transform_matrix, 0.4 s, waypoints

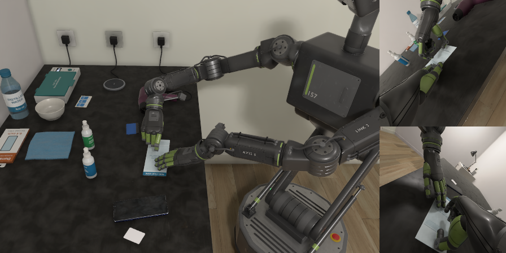R 517 -369 13, 12 14 -98, 64 75 18, 27, tips 15 18 106, 16 77 108, 6 43 74, -10 40 66, -22 39 59. L 496 -230 -17, -2 -2 -100, -47 88 -1, 31, tips 55 -104 74, 27 -143 97, 5 -156 98, -17 -145 97, -40 -122 85. Camera 1026 373 811, -53 -59 -61, -76 65 3
right matrix: -0.762 0.636 0.123 0.517 0.647 0.750 0.137 -0.369 -0.005 0.184 -0.983 0.013; gripper: 0.027; thumb: 0.015 0.018 0.106; index: 0.016 0.077 0.108; middle: 0.006 0.043 0.074; ring: -0.010 0.040 0.066; little: -0.022 0.039 0.059
left matrix: -0.883 -0.469 -0.019 0.496 -0.468 0.883 -0.023 -0.230 0.028 -0.011 -1.000 -0.017; gripper: 0.031; thumb: 0.055 -0.104 0.074; index: 0.027 -0.143 0.097; middle: 0.005 -0.156 0.098; ring: -0.017 -0.145 0.097; little: -0.040 -0.122 0.085

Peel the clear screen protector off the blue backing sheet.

right matrix: -0.694 0.716 0.081 0.518 0.720 0.689 0.085 -0.375 0.005 0.118 -0.993 0.002; thumb: 0.015 0.017 0.106; ring: -0.010 0.041 0.065; little: -0.021 0.039 0.059
left matrix: -0.881 -0.463 -0.096 0.488 -0.472 0.876 0.102 -0.218 0.037 0.135 -0.990 -0.042; gripper: 0.016; thumb: 0.055 -0.104 0.075; middle: 0.006 -0.125 0.124; ring: -0.014 -0.131 0.111
